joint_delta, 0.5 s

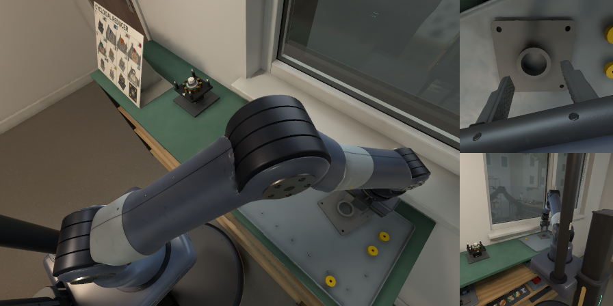R joints 33 63 56 0 61 -30, 556 -321 68, 0 0 -100, -4 -100 0, 61. Torso joints 557. Base. Camera 207 -234 691, 32 40 -86, 70 -71 -7

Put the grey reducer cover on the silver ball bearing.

R497533499500469503500
